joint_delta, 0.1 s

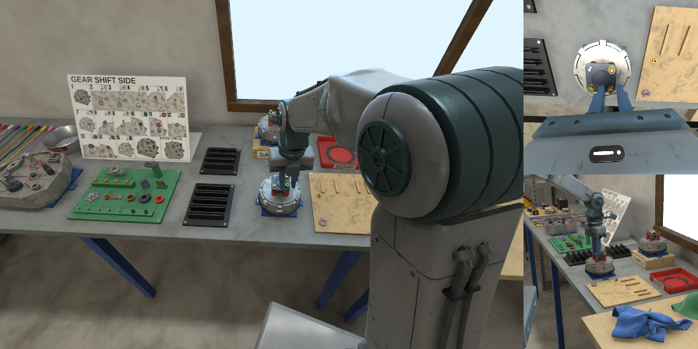R joints -45 18 -12 107 4 55 6, 439 265 116, 1 0 -100, 43 -90 0, 21. Torso joints 425. Base. Head 21 46. Camera -1 179 617, 65 24 -72, 35 -94 0

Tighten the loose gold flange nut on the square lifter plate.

R551498560498480501218500 B500500500 E499500
